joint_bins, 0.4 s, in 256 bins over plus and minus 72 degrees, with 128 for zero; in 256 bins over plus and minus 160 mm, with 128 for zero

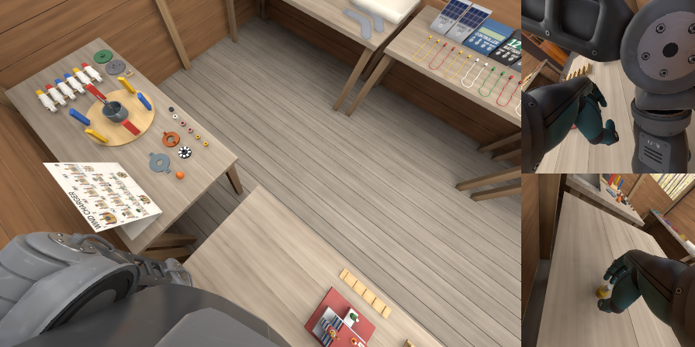R joints -26 28 -102 65 94 59 -64, -216 -107 31, 0 1 -100, 74 67 1, 41, tips 15 19 124, 24 75 125, 6 75 125, -10 40 66. L joints -6 -2 -115 79 -24 -51 32, -175 -206 146, 0 1 -100, 2 100 1, 18, tips 17 -24 107, 17 -70 108, 6 -43 74, -10 -40 66. Torso joints 740. Base. Camera 208 24 996, 30 15 -94, 44 -90 0

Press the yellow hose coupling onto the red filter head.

128 124 128 121 126 127 132 85 128 132 129 128 124 128 128 124 128 128 128 128 128 128 128 128 128 128 128 48 128 128 128 128 128 128 128 128 128 128 128 128 128 128 128 128
